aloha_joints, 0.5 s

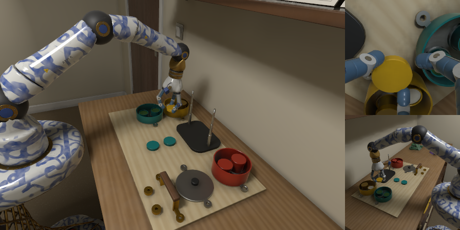R joints -13 53 -9 64 10 72 -100, 614 101 97, -14 3 -99, -24 97 6, 49, tips 0 -33 146, 23 13 145, -33 21 147. Torso joints 580. Base. Camera 242 -639 589, 39 74 -54, 90 -44 5
[-0.235, 0.923, -0.150, 1.109, 0.177, 1.253, -1.747, 0.35, 0.000, -0.033, 0.146, 0.023, 0.013, 0.145, -0.033, 0.021, 0.147, 0.580, 0.000, 0.000, 0.000]

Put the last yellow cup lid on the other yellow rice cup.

[-0.314, 1.111, -0.134, 0.758, 0.190, 1.400, -1.606, 0.24, 0.000, -0.029, 0.145, 0.023, 0.013, 0.145, -0.027, 0.014, 0.146, 0.580, 0.000, 0.000, 0.001]
